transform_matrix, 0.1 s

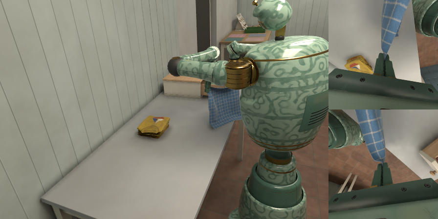R 433 -127 1010, 0 -14 -99, 100 0 0, 2. L 431 111 1011, 0 20 -98, -100 2 0, 2. Base. Camera -650 942 1558, 81 -40 -43, -48 -87 -9
right matrix: -0.004 1.000 -0.003 0.433 0.990 0.003 -0.143 -0.127 -0.143 -0.004 -0.990 1.010; gripper: 0.002
left matrix: -0.024 -1.000 0.001 0.431 -0.979 0.024 0.202 0.111 -0.202 0.004 -0.979 1.011; gripper: 0.002
base: 0.000 0.000 0.000

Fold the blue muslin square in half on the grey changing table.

right matrix: -0.004 1.000 0.001 0.452 0.989 0.004 -0.149 -0.126 -0.149 0.001 -0.989 0.999; gripper: 0.005
left matrix: -0.023 -1.000 0.006 0.451 -0.978 0.024 0.206 0.110 -0.206 -0.001 -0.978 1.002; gripper: 0.005
